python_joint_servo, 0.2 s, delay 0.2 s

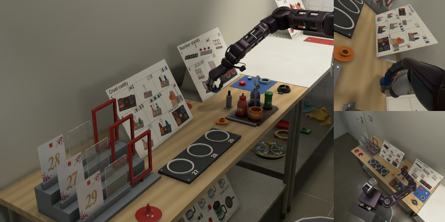R joints 89 37 -119 83 62 -29 31, 605 -148 112, 10 -15 -98, 83 56 0, 23, tips 13 21 104, 20 56 105, 6 57 106, -8 34 48, -18 34 44. Torso joints 770. Base. Camera 296 1788 926, 25 -87 -43, -96 -26 -2
arm.servo_j([1.559, 0.650, -2.068, 1.453, 1.075, -0.510, 0.540])
arm.gripper.move(0.023)
arm.move_thumb(0.013, 0.021, 0.104)
arm.move_index(0.020, 0.056, 0.105)
arm.move_middle(0.006, 0.057, 0.106)
arm.move_ring(-0.008, 0.034, 0.048)
arm.move_little(-0.018, 0.034, 0.044)
torso.move(0.770)
base.move(0.000, 0.000, 0.000)

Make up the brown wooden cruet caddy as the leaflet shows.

arm.servo_j([1.578, 0.958, -2.022, 1.926, 0.769, -0.725, 0.821])
arm.gripper.move(0.008)
arm.move_thumb(0.014, 0.036, 0.100)
arm.move_index(0.019, 0.048, 0.103)
arm.move_middle(0.005, 0.047, 0.102)
arm.move_ring(-0.008, 0.035, 0.047)
arm.move_little(-0.018, 0.035, 0.043)
